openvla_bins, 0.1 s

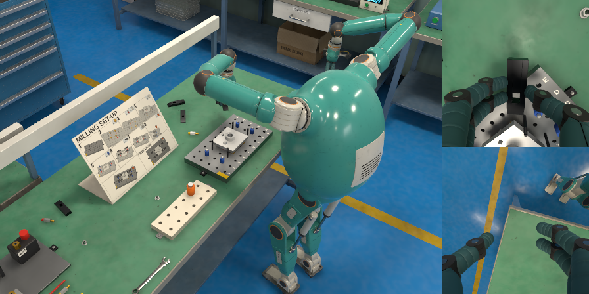R 526 -355 2156, -2 75 66, -28 63 -72, 56, tips 0 -37 145, 12 35 147, -12 35 146. L 16 -212 2050, -6 75 66, 99 -4 14, 20, tips 0 20 145, 12 -17 146, -12 -17 146. Base. Camera 1311, 1 -75 -66

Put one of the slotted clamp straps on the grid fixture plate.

128 128 128 128 128 128 113 128 128 128 128 128 128 128 128 128 135 137 117 128 147 144 10 128 128 128 128 128 128 128 128 128 128 128 128
